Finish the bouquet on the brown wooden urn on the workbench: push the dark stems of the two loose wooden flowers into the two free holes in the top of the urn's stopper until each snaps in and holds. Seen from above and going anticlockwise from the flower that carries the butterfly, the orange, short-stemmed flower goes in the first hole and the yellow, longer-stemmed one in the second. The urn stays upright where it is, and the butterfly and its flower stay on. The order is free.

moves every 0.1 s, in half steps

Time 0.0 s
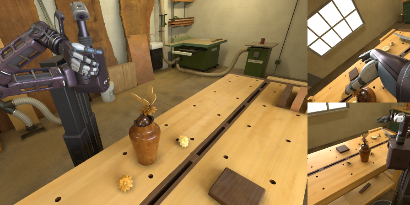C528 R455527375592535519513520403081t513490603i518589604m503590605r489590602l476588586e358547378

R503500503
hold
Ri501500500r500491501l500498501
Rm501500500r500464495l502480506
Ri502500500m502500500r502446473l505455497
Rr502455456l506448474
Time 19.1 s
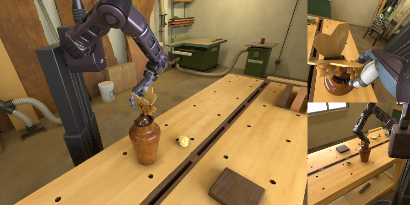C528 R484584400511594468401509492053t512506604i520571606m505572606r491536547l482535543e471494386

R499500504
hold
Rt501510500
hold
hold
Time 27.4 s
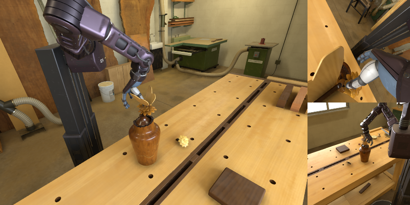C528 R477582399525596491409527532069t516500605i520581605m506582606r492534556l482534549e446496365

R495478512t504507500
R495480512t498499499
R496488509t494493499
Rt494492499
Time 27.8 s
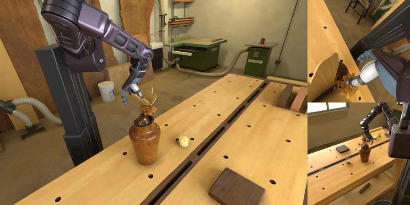C528 R476578400524597491409526532065t517504605i520581605m506582606r492534556l482534549e445494365

hold
hold
Rt499498500
Rt499499500
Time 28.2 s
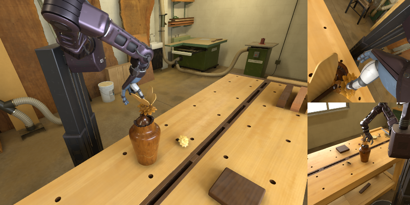C528 R476578400524597491409526532071t513498605i520581605m506582606r492534556l482534549e445494365

R491500498498506499500
R477500492493512498500
R458506483489520497500e460504483
R441516476488530493500e438510474
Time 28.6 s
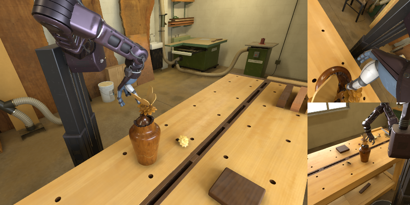C528 R470579397525595483413529540071t513497605i520581605m506582606r492534556l482534549e441495363

R439532478490534488500e430524468
R446550485496534487500e437532470
R456568492503534482500e450534477
R466582497509532481500e464532483
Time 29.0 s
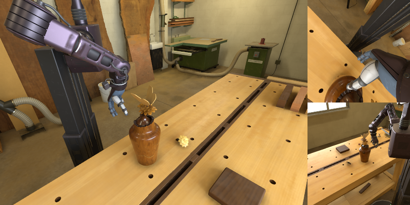C528 R460589393529592476428538558071t513497605i520581605m506582606r492534556l482534549e428501357

R469592507515526479500
R467596516517522479500
R472592533521518479500
R480586552522514481500t500501500i500497501l501499501
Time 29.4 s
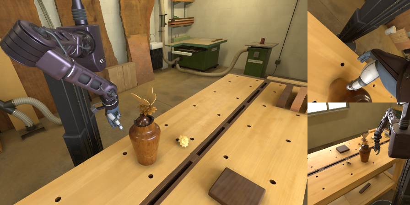C528 R454611398541590483447539576071t513497605i520581605m506582606r492534556l482534549e423512354

R499578567520516482500t500511500i500487501m500489500
R518568576517518480500t500511500
R535558577517522479500t500511500i500490500m500489500
R548548571512526478500i500500499m500498499
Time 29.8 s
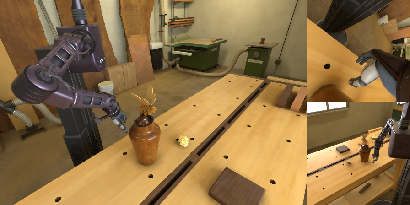C528 R459624413551585487464535587048t513509605i520569606m506571606r492534556l482533550e417538354

R556538563510530478500t501521497i499491499m499490498r500500498l500500498
R559530552508530479500t500507499i499495499m500495499r500500499l500500499
R560526543507532479500t501520496i499488499m500487498r500500498l500500498
R561522537507532479500t499490501i500504500m500503501r500500501l500500501
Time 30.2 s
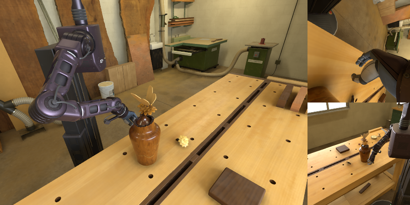C528 R471631423560578479490533594024t513524603i519561605m505561604r492534554l482533549e412561362

R563520530507532479500
R565518525505534480500
R568514518505534482500
R572512510503534482500
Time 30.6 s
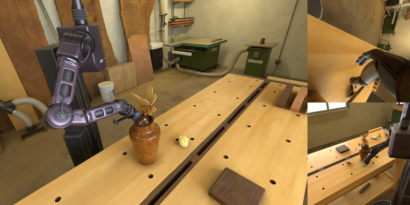C528 R485634427563570467518528594044t512511605i519568605m505568605r492534555l482533550e409578375

R574510504503534482500e496562574
R577506500504536484500
R579502498504536486500
R582500495504536486500
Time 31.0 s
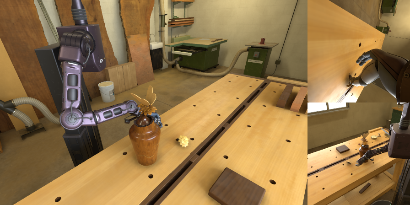C528 R501635427560565453544522587044t512511605i519568605m505568605r492534555l482533550e410591390

R581498493504536486500
R582494495505536488500
R572492498505532490500
R559494502506524492500
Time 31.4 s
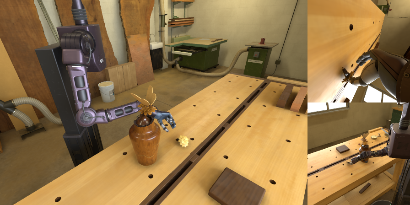C528 R516634425553563443564515576044t512511605i519568605m505568605r492534555l482533550e419598405

R536496502503516497500
hold
hold
hold
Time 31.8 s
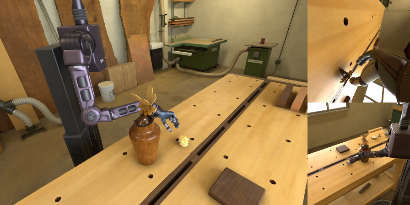C528 R520634425549563440569513571044t512511605i519568605m505568605r492534555l482533550e422599410

hold
R503510497t500506500i500495500m500495500
R507522490
R508530485t500506500m500495500
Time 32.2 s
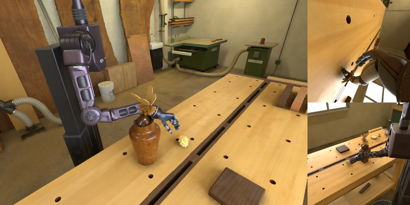C528 R521636424550563440569513571038t512514605i519564605m505564605r492534555l482533550e422599410

R507530488t500505500i500496500m500495500
R507528488501500502500t500502500i500499500m500499500
R507526488t501508499i500496500m500496499r500500499l500500499
R509522487t500503499i500499500m500498499r500501500l500500501
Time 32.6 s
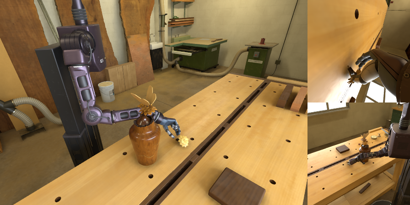C528 R522643420549564441569513571027t513521604i519560605m505560605r492534555l482533549e424599409

R511518488t501509498i500496500m500495499r500500498l500500499
R509514489t500497500i500499500m500500501r500500501l500500501
R508512491
R507508494r500500501
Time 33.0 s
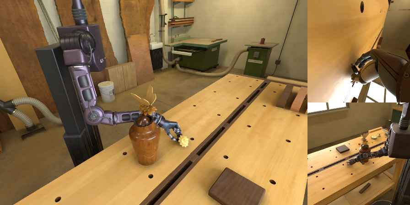C528 R525646418549564441569513571026t513520604i519559605m505559605r492534556l482533550e426598409

R505506496
hold
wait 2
Rt500504500i500496500m500494499
hold
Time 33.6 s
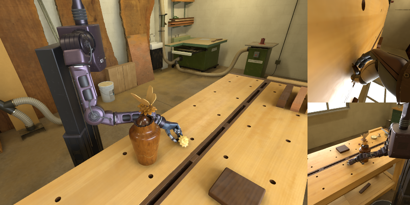C528 R525647417549564441569513571026t513519604i519558605m505558605r492534556l482533550e427598409

Ri500496500
Rt500503500i500496500m500496500
Rt500503500i500496500m500496500
Ri500496500
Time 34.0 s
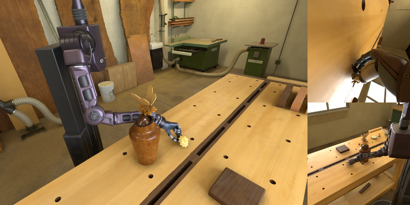C528 R525647417549564441569513571016t513524604i520553605m505552605r492534556l482533550e427598409

Rt500503500i500495500m500496500
Rt500499500i500496500m500501500
Ri500495500m500501500
Rt500503499i500499499m500498499
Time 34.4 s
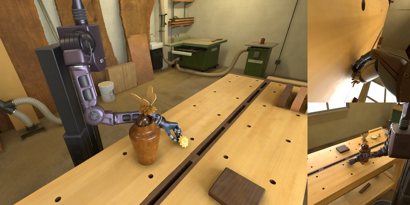C528 R525647417549564441569513571014t513523604i520549606m505551605r492534556l482533550e427598409

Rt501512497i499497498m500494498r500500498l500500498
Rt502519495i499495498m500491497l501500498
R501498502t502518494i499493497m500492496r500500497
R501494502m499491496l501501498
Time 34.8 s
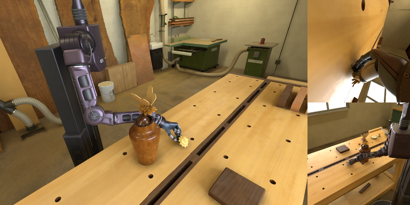C528 R525647417549564441569513571011t513527604i520549605m506551605r492534554l482533549e427598408

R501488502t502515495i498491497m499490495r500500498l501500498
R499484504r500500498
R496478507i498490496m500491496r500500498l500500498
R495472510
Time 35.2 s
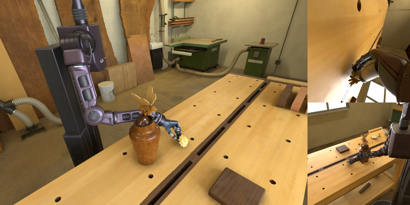C528 R525644418549564441569513571009t513527604i519550606m505549604r492534552l483533547e426598408

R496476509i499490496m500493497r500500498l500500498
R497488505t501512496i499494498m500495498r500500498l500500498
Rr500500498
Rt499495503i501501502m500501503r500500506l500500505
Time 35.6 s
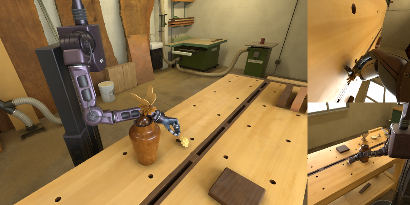C528 R524640419549564441569513571000t514537601i519544603m505543602r492534549l482533544e426598407

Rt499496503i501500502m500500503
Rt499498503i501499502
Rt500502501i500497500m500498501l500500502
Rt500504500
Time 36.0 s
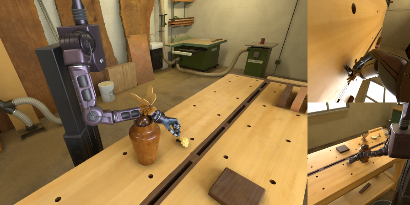C528 R524640419549564441569513571000t513533605i520544606m505543605r492533556l482533550e426598407

Rt500505498i499495498m500497499
Rt501509496i499495498m499495497r500500499l500500499
R495496506t501504498i500499500m500500499
R490494509t500493500i501509501m500510500l501500500
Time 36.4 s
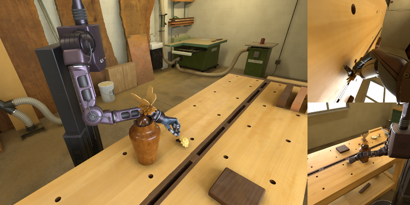C528 R524640419549564441569513571000t513535604i520542605m505542605r492534555l482533549e425598407

R488492510t500484501i501516501m500516501r500500501l500500501
R488494510t500484501i500516500m500516500
R488494510i499512499
R490494509m500505500
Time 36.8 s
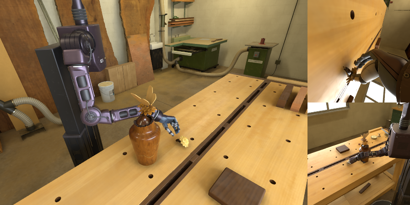C528 R521639421549564441569513571026t513520605i520559605m505559605r492534556l482533550e423598407

R492494509
R494496508
hold
hold
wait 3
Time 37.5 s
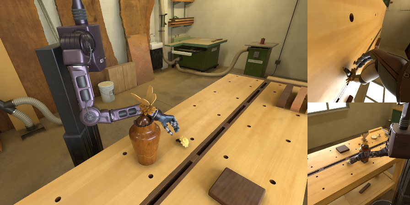C528 R520638422549564441569513571029t513519605i520560605m505560605r492534556l482533550e422598408

R502500499499502504500
R505502494501506516500e520500505
R510504491503508532500e541498511
R510502497509504545500e556494515
